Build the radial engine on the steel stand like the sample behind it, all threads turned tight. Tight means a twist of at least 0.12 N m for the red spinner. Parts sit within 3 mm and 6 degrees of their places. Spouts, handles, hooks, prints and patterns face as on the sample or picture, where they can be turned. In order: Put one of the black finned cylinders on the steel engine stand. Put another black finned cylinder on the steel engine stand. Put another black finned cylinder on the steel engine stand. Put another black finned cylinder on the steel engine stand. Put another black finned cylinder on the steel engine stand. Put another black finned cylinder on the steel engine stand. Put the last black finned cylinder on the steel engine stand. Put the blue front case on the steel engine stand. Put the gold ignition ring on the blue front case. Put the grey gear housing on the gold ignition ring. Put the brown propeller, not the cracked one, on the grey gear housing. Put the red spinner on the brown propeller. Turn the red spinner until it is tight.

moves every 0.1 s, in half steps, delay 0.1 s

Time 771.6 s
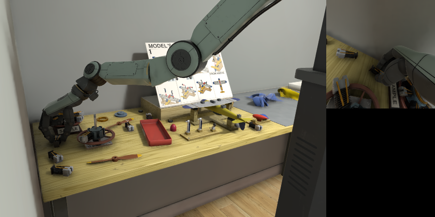C518 R408594449490599496405489470016t520540648i530575650m508575650r486549579e516521428

Rt504533486r500500496
Ri498484494r500500497
Rm499483492r500500497
Rt503532487r500501497
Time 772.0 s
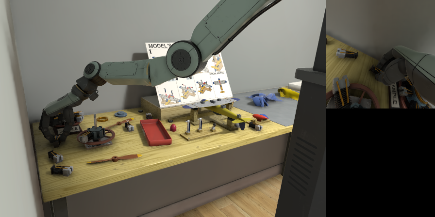C518 R408594449490599496405489470015t520541648i531575650m508575650r486549574e516521428

hold
R500494500r500501497
R502486501
R505474503503498504500r500501497
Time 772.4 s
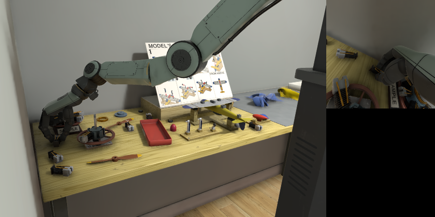C518 R408593449490599496405489470015t520541648i531574649m508575650r486550570e516521428

R510460503506494510500
R516456504510488516500
R521460506513482520500
R527466509514480521500
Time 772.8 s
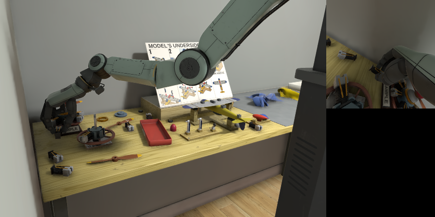C518 R410585449481598501409483463015t520541648i531574649m508575650r486551568e522526426

R530470513515478519500
R535474515515474514500
R540476518515472505500
R544482520512470499500
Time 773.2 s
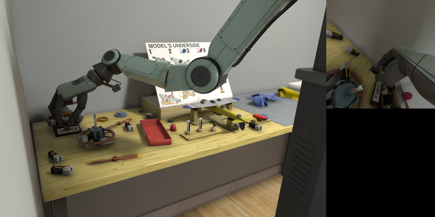C518 R416578452469595508418477447015t520541648i531574649m508575650r486551568e531531425

R542486523510468494500
R538492523506468487500
R530498520500472482500
R524502514496474482500
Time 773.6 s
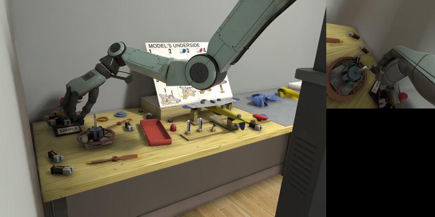C518 R425575457470595508432485428015t520541648i531574649m508575650r486551568e531530430

R519502512496478485500
R512506508496486489500
R507514504498494495500
R504512502499498497500
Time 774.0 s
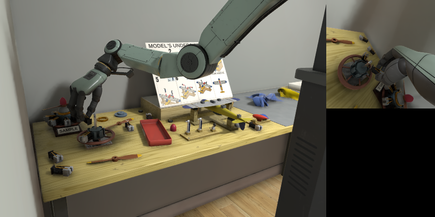C518 R430577459479598501444489418015t520541648i531574649m508575650r486551568e525524436

R502506501
hold
R500500500
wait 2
R500500500500498500500
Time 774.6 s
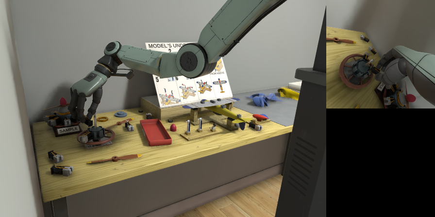C518 R430578459480598501444490418015t520541648i531574649m508575650r486551568e524523437

R502502501499494502500
R501504503497492501500
R503504504498492499500
R501504503498496499500t502531487r500501500
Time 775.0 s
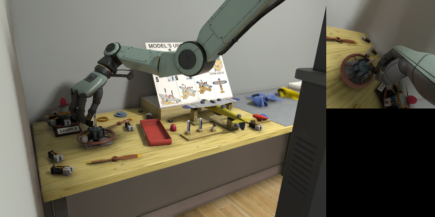C518 R430579459480598499448488415015t520541648i531574649m508575650r486551568e523522438

R500510500
R500512500501500503500
R500510500503498504500
R500510500504500504500
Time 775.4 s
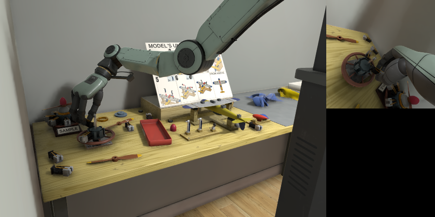C518 R430581460479598499449488415015t519541648i531574649m508575650r486552568e523521439

R500514500504500506500
R500516500504500506500
R499518502
R500520500
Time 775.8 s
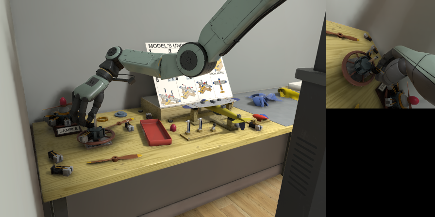C518 R430582460475597501450488415015t519541648i531574649m508575650r486552568e524522438

R500520500502500501500
R500522500
R502522501
R502522501
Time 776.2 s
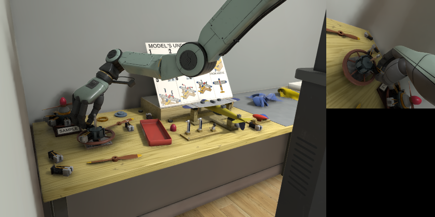C518 R430584460475597501449488415015t519541648i531574649m508576650r486552568e524522438

R502522501
R500522500
R503522499m499482491
R502518501499500497500
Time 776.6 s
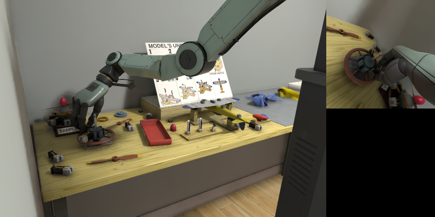C518 R430587460475597501449488415015t519541648i531574649m508576650r486552568e524522438

R499516502494500490500
R499514502491500487500
R499510502495498488500
R499504502496498491500
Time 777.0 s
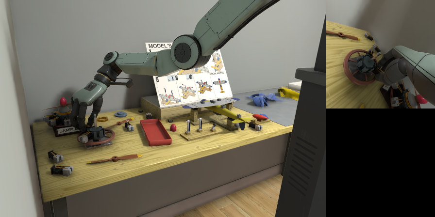C518 R430587460482598496449487415015t519541648i531575649m507576650r486552568e520517441

R500502500496500494500
hold
hold
hold
Rt502516495i499492498m500490496
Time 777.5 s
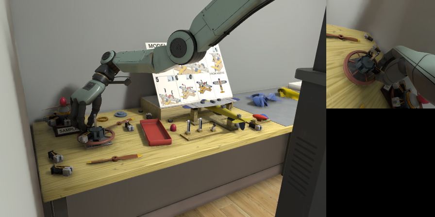C518 R430587460485599494449488415015t519541648i531575649m507576650r486552568e517514443

Rt500501500i500500501m500499500
Rt500499500i500501500m500501500
hold
Rt500500499i500501499m500500499
Rt500499500m500501500
Rt500496500i500504500m500504500
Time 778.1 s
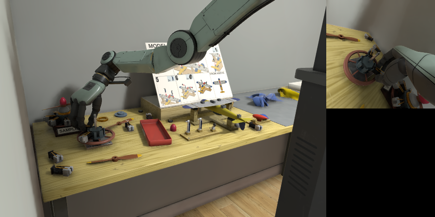C518 R430587460485599494448488415019t519539648i531577649m508578650r486552568e517514442

Rt500496500i500504500m500504500
Rm500502500
Rt500497500i500499500m500499500
Ri500498500
Ri500497500
